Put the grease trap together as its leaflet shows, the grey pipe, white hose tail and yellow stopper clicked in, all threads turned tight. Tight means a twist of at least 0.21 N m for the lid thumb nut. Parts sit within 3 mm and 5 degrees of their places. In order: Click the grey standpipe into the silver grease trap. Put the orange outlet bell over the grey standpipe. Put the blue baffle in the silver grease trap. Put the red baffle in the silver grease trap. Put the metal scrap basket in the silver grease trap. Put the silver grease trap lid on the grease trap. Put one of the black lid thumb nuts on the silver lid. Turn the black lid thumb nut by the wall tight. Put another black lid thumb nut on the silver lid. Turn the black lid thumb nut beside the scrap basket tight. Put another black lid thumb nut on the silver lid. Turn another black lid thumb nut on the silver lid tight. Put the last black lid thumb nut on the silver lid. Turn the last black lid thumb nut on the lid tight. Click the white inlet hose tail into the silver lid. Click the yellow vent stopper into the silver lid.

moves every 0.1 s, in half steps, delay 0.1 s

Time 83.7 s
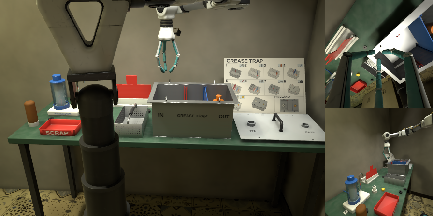C522 R500588589499600497520497402025t500481699i517509700m483510700e563502529

R391496575502518499500
R391498575502518499500
R393496576504518499500
R394496574504518499500
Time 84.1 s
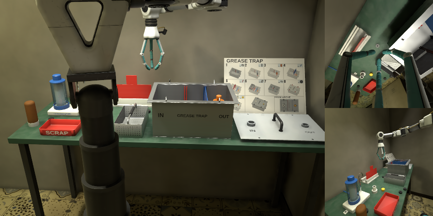C522 R480588605500600498508498400025t500481699i517509700m483510700e540504546

R394496574504518501500
R396500572504518501500
R407512565504516499500
R425526551504512499500
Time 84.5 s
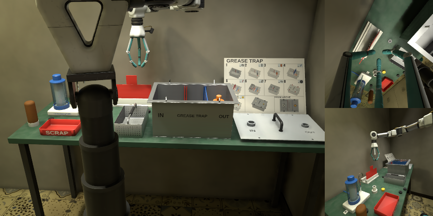C522 R464588617500600499498499400025t500481699i517509700m483510700e524505552

R452536530
R478536512502504501500
R493524502
R501510498
